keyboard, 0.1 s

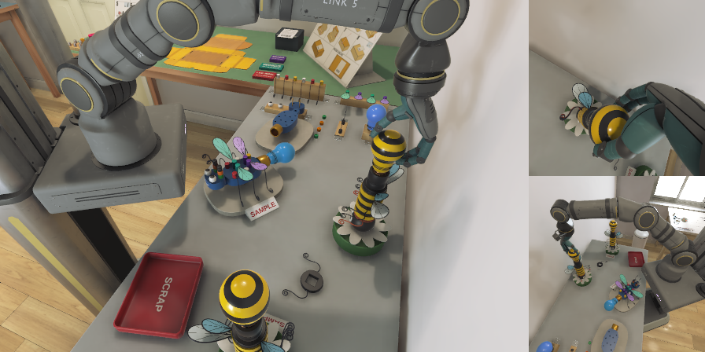R 214 326 410, -38 88 28, 71 47 -52, 50, tips 12 7 105, 20 70 105, 5 70 105. Base. Camera 594, -1 70 72, 100 2 0

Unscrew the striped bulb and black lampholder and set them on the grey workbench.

> q12 x15
